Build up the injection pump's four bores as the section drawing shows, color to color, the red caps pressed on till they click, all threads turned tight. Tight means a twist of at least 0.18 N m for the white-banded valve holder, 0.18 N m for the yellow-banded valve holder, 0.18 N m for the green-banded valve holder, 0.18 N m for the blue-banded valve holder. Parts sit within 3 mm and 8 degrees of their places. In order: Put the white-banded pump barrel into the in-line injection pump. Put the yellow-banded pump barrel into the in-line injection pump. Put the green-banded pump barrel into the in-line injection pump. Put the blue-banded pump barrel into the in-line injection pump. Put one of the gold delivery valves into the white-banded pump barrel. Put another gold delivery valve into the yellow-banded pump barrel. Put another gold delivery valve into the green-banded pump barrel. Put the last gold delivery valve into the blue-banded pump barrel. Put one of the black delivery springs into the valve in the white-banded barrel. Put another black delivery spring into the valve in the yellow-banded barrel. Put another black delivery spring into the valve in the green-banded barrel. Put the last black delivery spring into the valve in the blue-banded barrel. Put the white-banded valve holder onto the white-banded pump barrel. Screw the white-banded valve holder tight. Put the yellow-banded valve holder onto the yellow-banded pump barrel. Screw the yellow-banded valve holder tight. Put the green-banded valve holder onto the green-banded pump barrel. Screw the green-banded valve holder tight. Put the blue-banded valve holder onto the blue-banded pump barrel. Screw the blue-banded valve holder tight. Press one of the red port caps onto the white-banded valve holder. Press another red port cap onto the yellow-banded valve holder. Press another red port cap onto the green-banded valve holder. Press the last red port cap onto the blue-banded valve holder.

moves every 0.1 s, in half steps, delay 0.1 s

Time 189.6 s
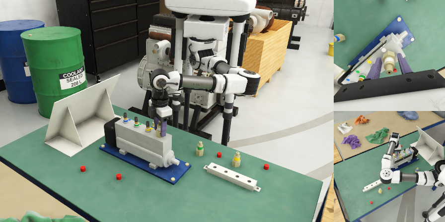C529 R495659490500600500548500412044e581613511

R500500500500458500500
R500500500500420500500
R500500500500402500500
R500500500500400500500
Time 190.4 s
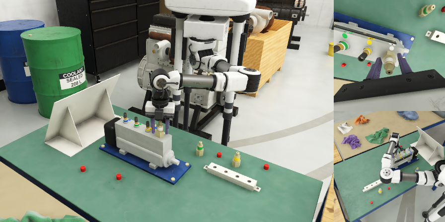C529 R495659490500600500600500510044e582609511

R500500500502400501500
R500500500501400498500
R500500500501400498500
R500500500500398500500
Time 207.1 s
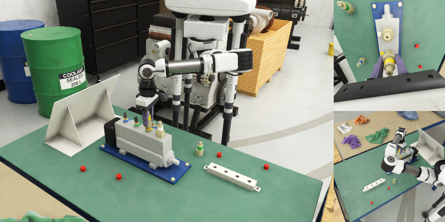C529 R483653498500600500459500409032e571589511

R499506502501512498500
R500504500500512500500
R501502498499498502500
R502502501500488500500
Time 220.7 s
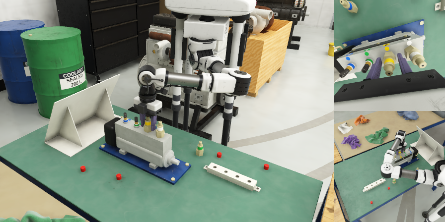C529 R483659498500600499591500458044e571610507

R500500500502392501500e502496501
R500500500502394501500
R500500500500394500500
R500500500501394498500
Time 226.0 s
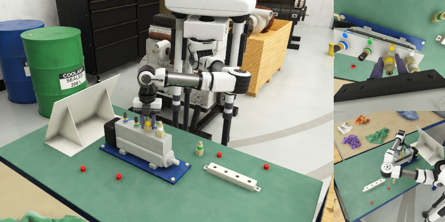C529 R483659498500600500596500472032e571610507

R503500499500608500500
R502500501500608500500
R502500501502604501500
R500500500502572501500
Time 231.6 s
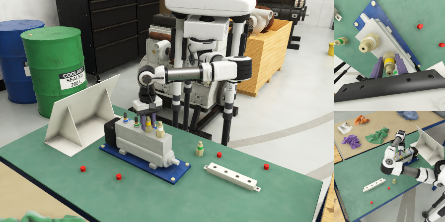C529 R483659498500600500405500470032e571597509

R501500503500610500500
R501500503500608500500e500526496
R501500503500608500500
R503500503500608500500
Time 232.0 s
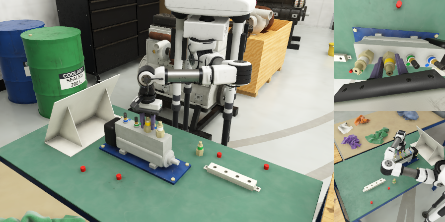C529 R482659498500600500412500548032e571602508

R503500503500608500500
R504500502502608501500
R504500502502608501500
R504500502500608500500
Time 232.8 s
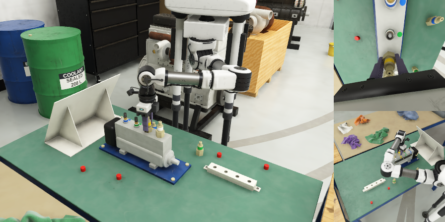C529 R482659498500600500552500585032e571608508

R504502500500608500500
R503502499500608500500
R503502499500608500500
R503502499500608500500
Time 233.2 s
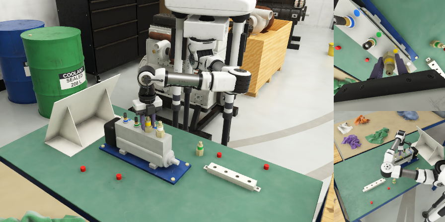C529 R482659498500600500598500521032e571610507

R503502499499608502500
R503502499499608502500e500514500
R501502498499608502500
R501502498499608502500
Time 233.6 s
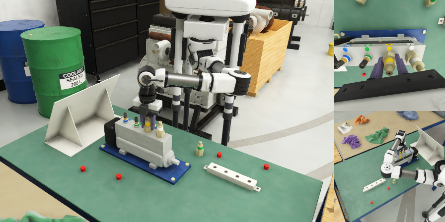C529 R483659498500600500583500444032e571612507

R501502498499606502500
R501502498499590502500
R500500500500550500500
hold
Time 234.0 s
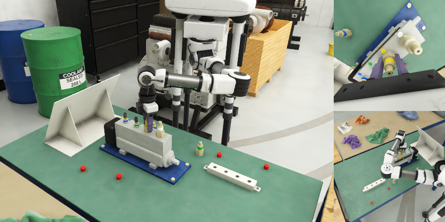C529 R483659498500600500535500406032e571613507

hold
R500500500500500500512
hold
hold
hold
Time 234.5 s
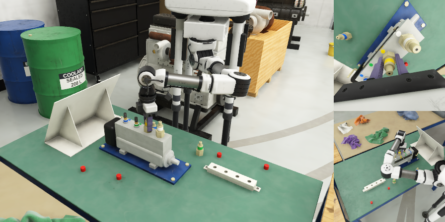C529 R483659498500600500534500406039e571613507

R500500500500496500500
R500500500500466500500
R500500500500426500500e500502500
R500500500500404500500
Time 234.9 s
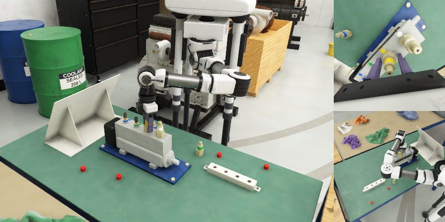C529 R483659498500600500551500414044e571613507

R500500500500400500500
R500500500500400500500
R500500500500400500500
R500500500500398500500
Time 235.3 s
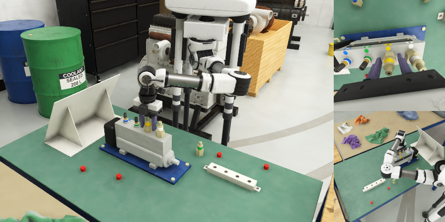C529 R483659498500600500596500472044e571611507

R500500500500398500500e500498500
R500500500501400498500
R500502500501400498500
R500502500500398500500
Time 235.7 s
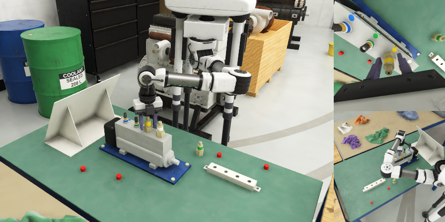C529 R483659498501600500589500546044e571609507

R500500500500398500500
R500498500500400500500
R500498500500400500500
R500500500500400500500
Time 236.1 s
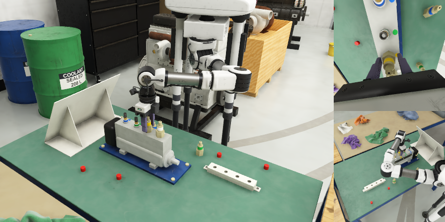C529 R483659498500600500532500595044e571607508

R500500500500400500500
R500500500500398500500
R500500500500398500500e504494502
R501500498500400500500
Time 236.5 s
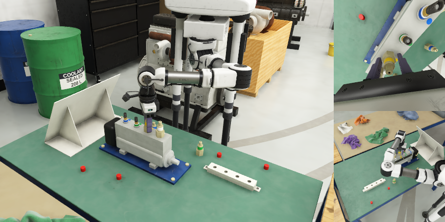C529 R483659498500600500458500591044e572604508

R500500500500400500500
R500500500500400500500
R500500500501402498500
R500500500501432498500
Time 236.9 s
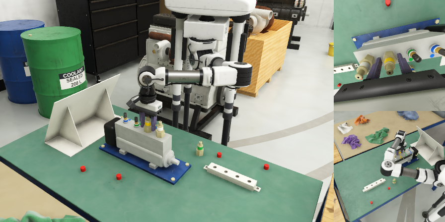C529 R483659498500600500407500537044e571601509

hold
R500500500500496500500
R500500500500500500460
R500500500500500500460
R500500500500500500460
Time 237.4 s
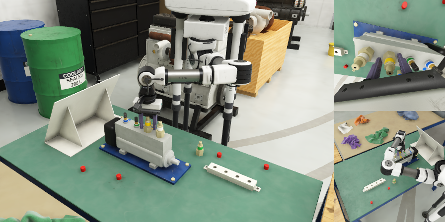C529 R483659498500600500401500517044e571600509

hold
R500500500500500500467
hold
R502500501500504500500
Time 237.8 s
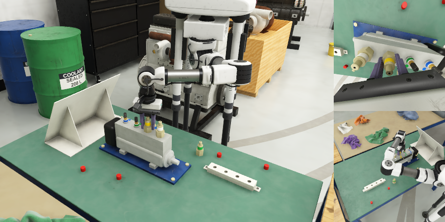C529 R482659498500600500401500517032e571601509

R502500501500538500500
R502500501500580500500
R502500501499602502500e499522497
R502500501499608502500
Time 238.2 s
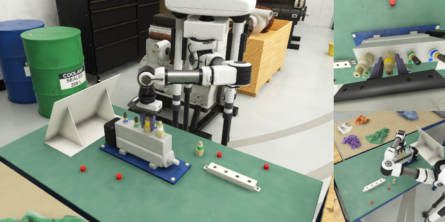C529 R483659498500600500421500561032e571603508

R502500501500608500500
R502500501500608500500
R502500501500610500500
R502500501500610500500
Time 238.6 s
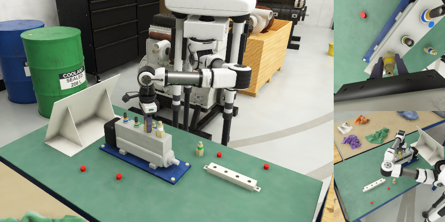C529 R483659498500600500490500600032e571606508

R502500501500608500500
R502500501502608501500e503516499
R502500501502610501500
R502500501500610500500
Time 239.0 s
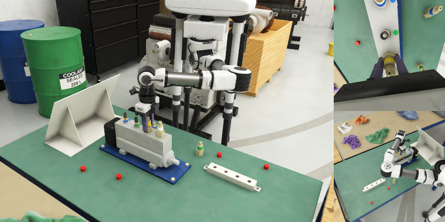C529 R483659498500600500565500576032e571608508

R502500501500608500500
R502500501500608500500e498514499
R502500501500610500500
R502500501500608500500
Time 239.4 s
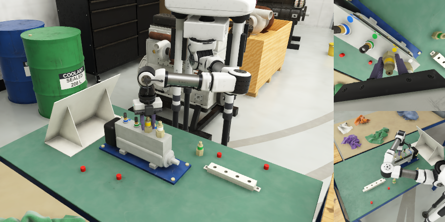C529 R482659498500600500600500504032e571611507

R502500501500594500500
R502500501500576500500
R502500501500560500500
R502500501500548500500
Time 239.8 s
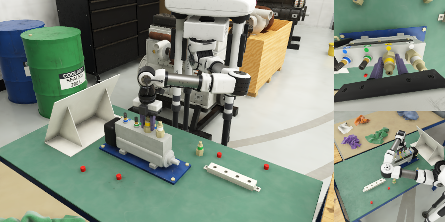C529 R482659498500600500585500448032e571612507

R502500501500540500500
R502500501500534500500
R502500501500526500500
R502500501500518500500
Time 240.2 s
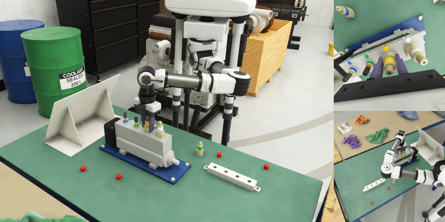C529 R482659498500600500571500429032e571612507

R502500501500512500500
R502500501500508500500
R502500501500506500500
R502500501500506500500
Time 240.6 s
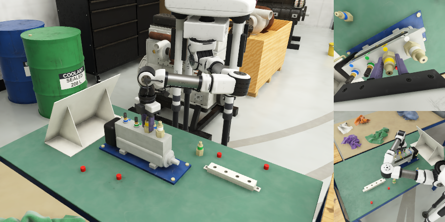C529 R482659498500600500567500426032e571612507

R502500501500506500500
R502500501500506500500
hold
hold
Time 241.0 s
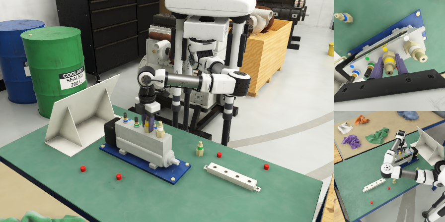C529 R482659498500600500565500424032e571612507

R502500501500502500512
hold
hold
hold
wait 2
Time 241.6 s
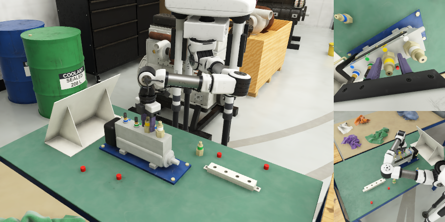C529 R483660498500600500564500424044e571612507

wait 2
R500480500
R500456500
R500426500500494500500e497448503
R504410500500482500506e500422509
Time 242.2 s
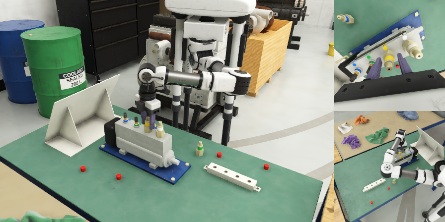C529 R483653498500600500565500424044e571606508

R531432505500456500500e529438518
R560470512502428501500e558466527
R577508514502410501500
R579530514501404498500
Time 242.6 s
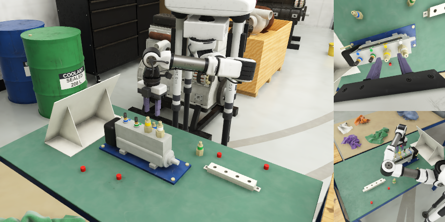C529 R491642500500600500590500456050e582597513

R575540515501404498500
R570540515500404500500
R568538514502404501500
R567536513502404501500
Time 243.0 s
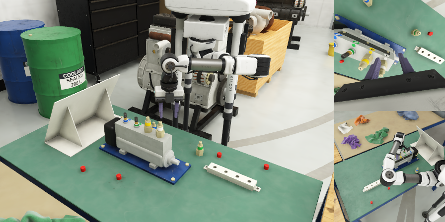C529 R507650504500600499596500526050e597597522

R567536513500404500500
R568536514501404498500
R570536515503404499500
R573540514500404500500
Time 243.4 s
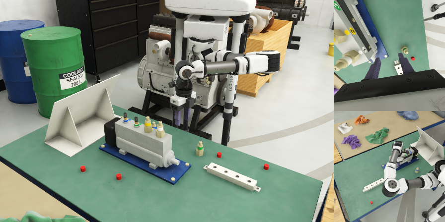C529 R522658507500600500554500584050e610596534

R575548515500404500500
R573556514500408500500
R554564512500424500500
R530566507500446500500
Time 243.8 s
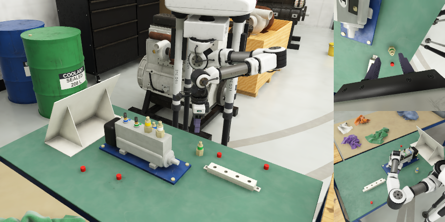C529 R538669510500600500487500599050e620598547

R512552503501470498500
R504534502501488498500
R500518500
R498508499
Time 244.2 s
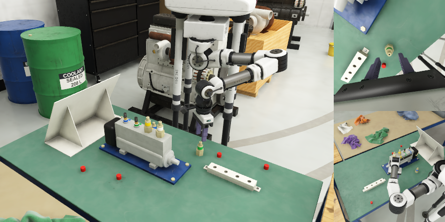C529 R540680511500600500468500595050e620602546

hold
hold
hold
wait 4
R502514501
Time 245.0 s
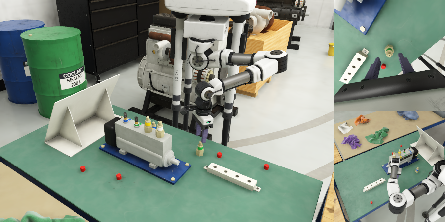C529 R540680511500600500468500595050e620602546

R502532501
R500550500
R500560500500498500500
R500556500
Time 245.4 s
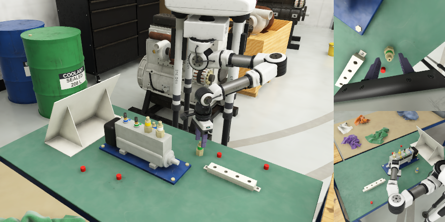C529 R540690511500600500468500595050e620607544

R500546500
R500534500
R500522500
R500512500
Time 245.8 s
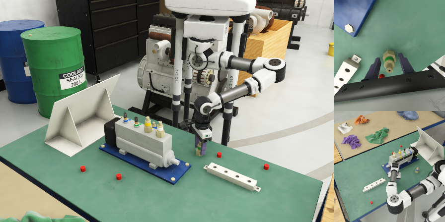C529 R540698511500600500467500594050e619612543

hold
R500502500
R500500500500500500460
R500500500500500500460
R500500500500500500460
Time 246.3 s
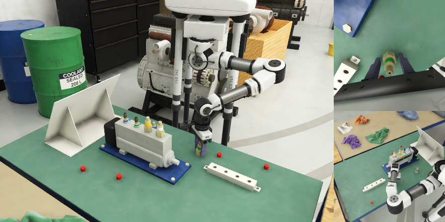C529 R540698511500600500467500594049e619612543

hold
R499500502500500500465
hold
hold
R500500500
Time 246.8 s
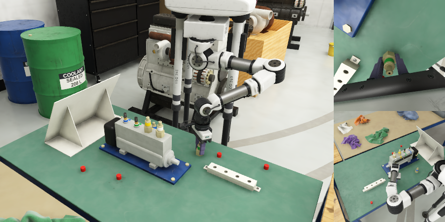C529 R540698511500600500467500595032e619612543

Re505508504
hold
hold
hold
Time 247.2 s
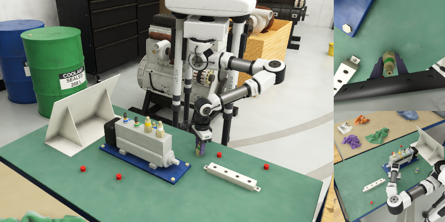C529 R540698511500600500467500595032e619613543

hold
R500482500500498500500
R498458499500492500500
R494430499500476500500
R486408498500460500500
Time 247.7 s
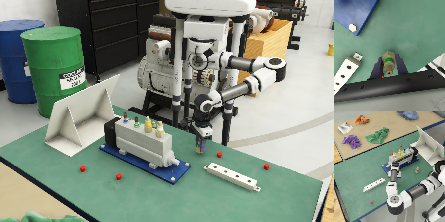C529 R540690511500600500459500591032e620608544

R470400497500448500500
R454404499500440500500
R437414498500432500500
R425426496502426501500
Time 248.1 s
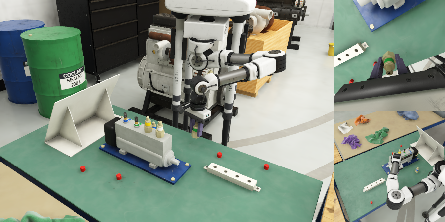C529 R530669510500600499424501565032e614598539

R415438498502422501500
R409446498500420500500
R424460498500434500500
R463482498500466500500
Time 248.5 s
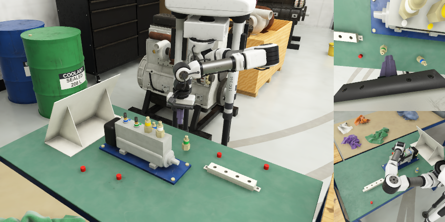C529 R512658510500600500401500515000e599588527

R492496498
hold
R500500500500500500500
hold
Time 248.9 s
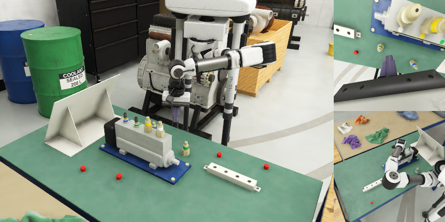C529 R511657509500600500401500511000e598587527

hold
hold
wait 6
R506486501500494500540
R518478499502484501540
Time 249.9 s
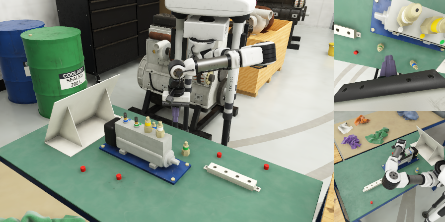C529 R512656509501600500400501509000e599586527

R542504500502468501540
R562542500500452500540
R553574500500442500540
R532590502500440500540
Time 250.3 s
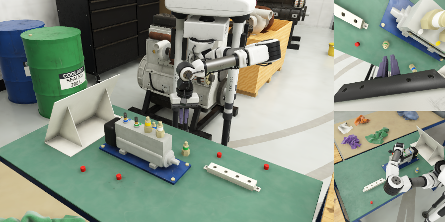C529 R522663510500600500403500476023e606587534

R515582500500454500527
R506566501500470500500
R502546501498486499500
R500528500498496499500
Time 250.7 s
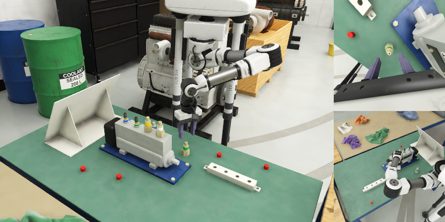C529 R524678510500600500412500452050e607592532

R498514499
R500506500
R500502500
hold
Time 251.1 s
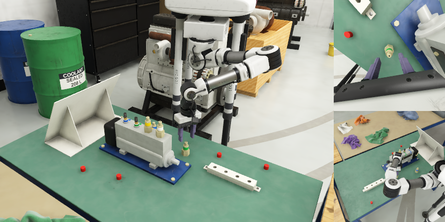C529 R524680510500600500412500452050e606593532

hold
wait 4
R502514501
R502532501
R499548502
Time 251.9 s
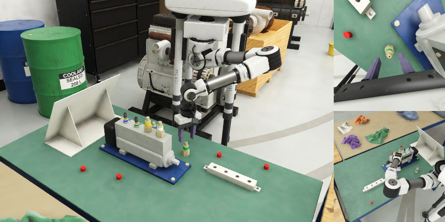C529 R524683510500600500412500452050e606595531

R499558502
R500556500
R500548500
R500534500
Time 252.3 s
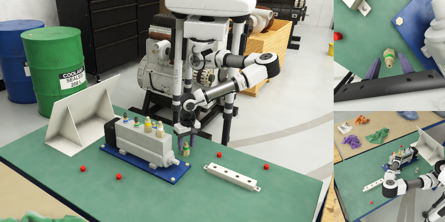C529 R524695510500600500412500452050e605602528

R499522502
R500510500
R500504500
R500502500
